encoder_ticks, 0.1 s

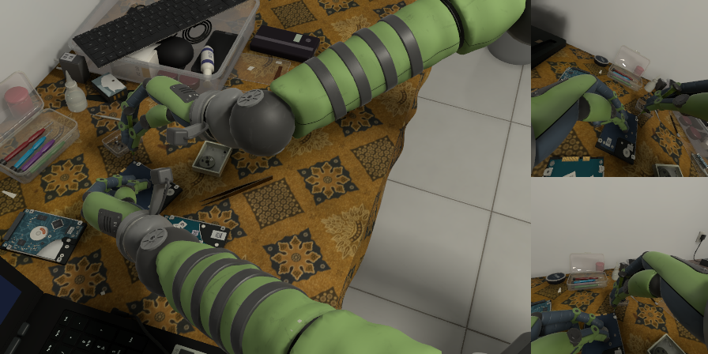R joints -3 76 41 57 -132 60 124, 932 17 809, 57 16 -81, 70 -60 38, 0, tips 15 37 145, 23 46 143, 7 52 144. L joints 10 67 21 63 52 5 -32, 914 59 759, 23 -79 -57, -95 -30 4, 0, tips 15 -32 146, 22 -51 144, 0 -33 81. Torso joints 312. Camera 531 489 1453, 24 -58 -78, -92 -38 0
2013,2915,2516,2701,544,2729,3454,0,15,37,145,23,46,143,7,52,144,2165,2811,2285,2760,2640,2105,1680,0,15,-32,146,22,-51,144,0,-33,81,312

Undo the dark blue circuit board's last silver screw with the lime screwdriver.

2012,2921,2514,2696,542,2727,3457,0,16,55,143,21,42,141,6,38,137,2167,2814,2288,2760,2639,2103,1677,0,12,-31,146,21,-51,144,0,-34,81,312
